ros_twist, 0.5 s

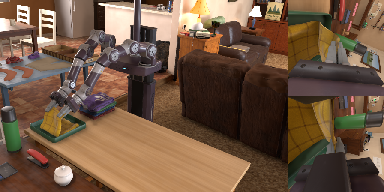R 738 -65 913, 86 8 -51, 51 -1 86, 7. L 744 54 922, 86 -10 -51, 51 -1 86, 7. Base. Camera 1645 1269 1711, -75 -52 -40, -58 81 5

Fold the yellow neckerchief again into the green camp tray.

right_twist: {linear: {x: -0.055, y: 0.002, z: -0.021}, angular: {x: -0.01, y: 0.16, z: -0.01}}
right_gripper: {position: 0.004}
left_twist: {linear: {x: -0.053, y: 0.003, z: -0.024}, angular: {x: 0.00, y: 0.15, z: 0.01}}
left_gripper: {position: 0.007}
cmd_vel: {linear: {x: 0.000, y: 0.000}, angular: {z: 0.000}}
